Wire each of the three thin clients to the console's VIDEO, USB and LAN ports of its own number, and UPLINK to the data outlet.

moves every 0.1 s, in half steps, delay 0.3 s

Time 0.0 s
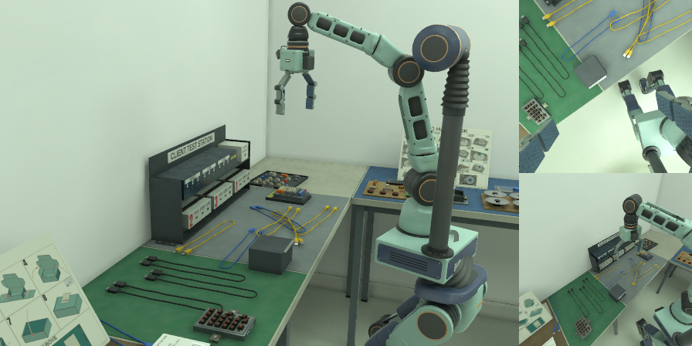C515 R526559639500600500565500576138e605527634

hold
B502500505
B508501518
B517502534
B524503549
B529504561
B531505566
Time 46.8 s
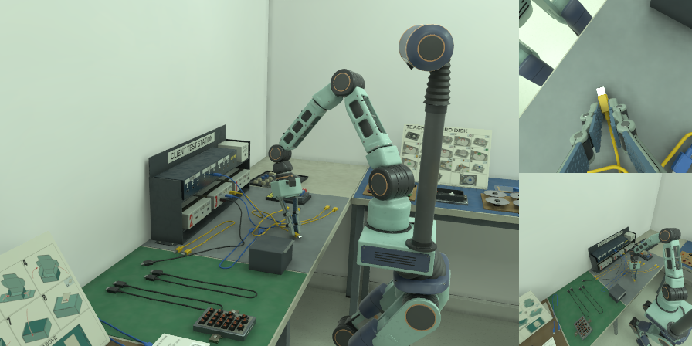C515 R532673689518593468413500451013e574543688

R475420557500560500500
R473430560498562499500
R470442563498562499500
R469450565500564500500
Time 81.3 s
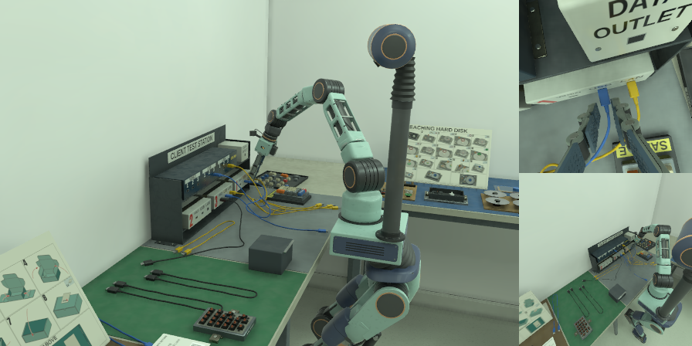C515 R496654800464592514532498595021e564553721

R498436386498452499500
R483450381498448499500
R470462379496446498500
R462474377496444498500
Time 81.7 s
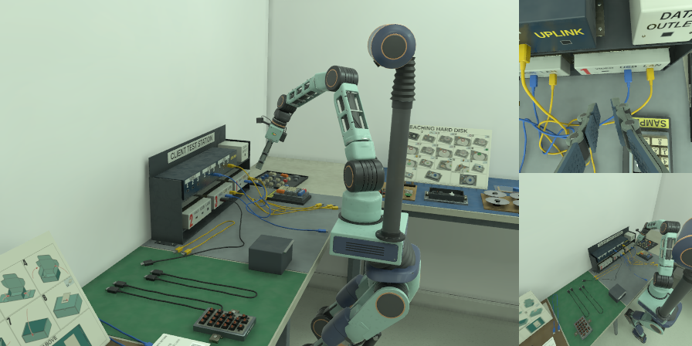C515 R503637783462592505509498600021e573540709

R458484377498444499500
R453492377498446499500
R450498379498446499500
R447508380498446499500
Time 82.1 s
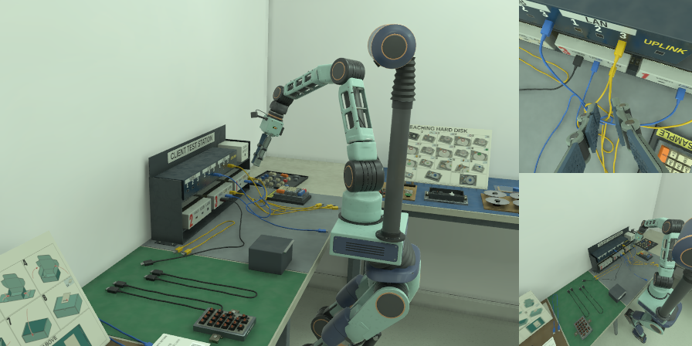C515 R498628758463592490471499596021e575534699

R446514382498450499500
R444520386498454499500
R442524386498456499500
R442530391500466500500
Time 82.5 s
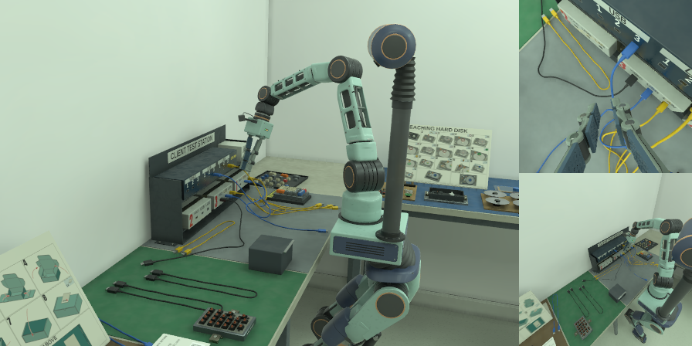C515 R487627731471593476435499576021e571533695

R443534392499476502500
R442540391499486502500
R442544395500494500500
R440548399
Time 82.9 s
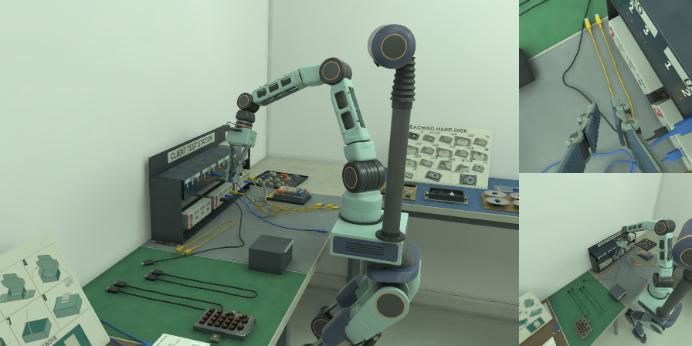C515 R475633707481593469415500553021e563535695

R439552401
R440558403
R442560407
R445562411
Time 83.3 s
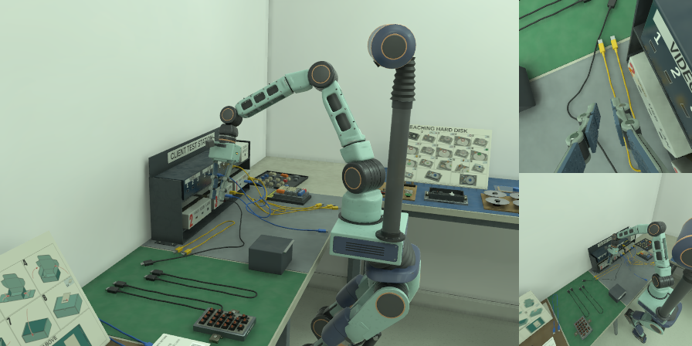C515 R462642684483593467411500546021e552539694

R447564419
R460554439
R473538461
R486520484
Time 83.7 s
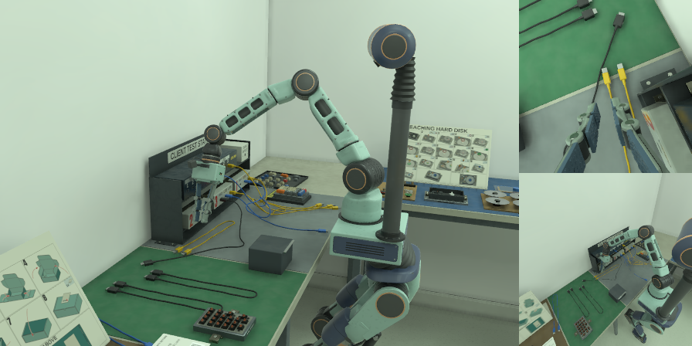C515 R449655663483593467411501546021e537546691

hold
hold
hold
R500500500
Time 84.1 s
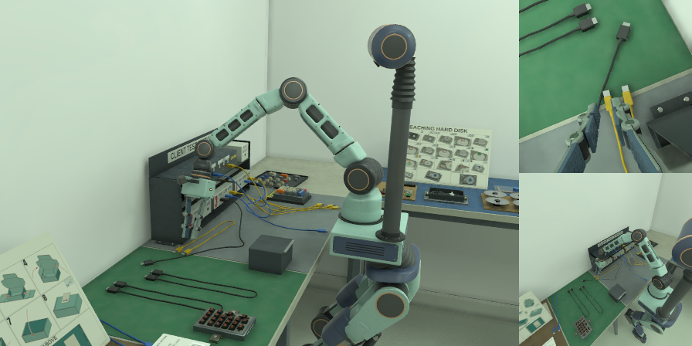C515 R443664653483593467412500547021e528552688

hold
R500504500
R499518502
R498530504
R498536504
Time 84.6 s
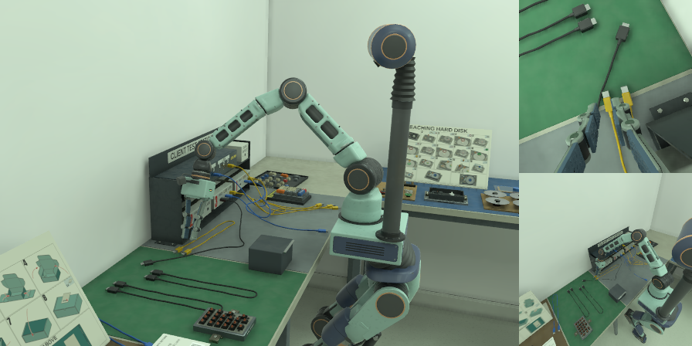C515 R443664653483593467412500547021e528552688

R499534502
R500528500
R500520500
R500512500
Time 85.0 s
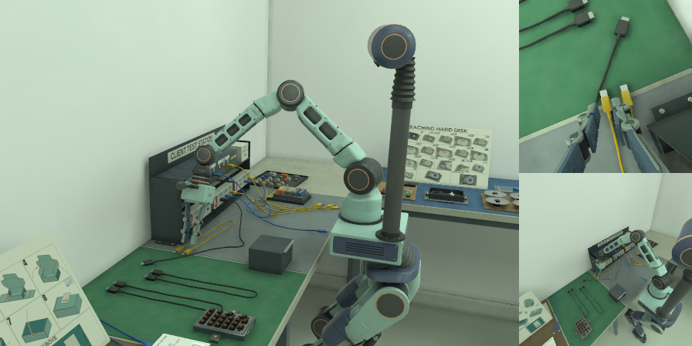C515 R442670654483593467412500547021e526554689

R500504500499500502479
hold
hold
hold
